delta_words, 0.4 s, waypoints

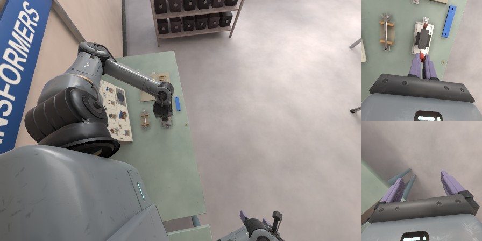R 341 780 -192, 9 97 21, 94 -1 -33, 94. L -94 771 336, -5 96 26, 99 0 17, 12. Base. Head 62 69. Camera 923, 0 93 36, 100 0 0

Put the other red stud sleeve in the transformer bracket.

R right 0 L down 8 near 1 tipaway 0 close 4 B500500500 E499500
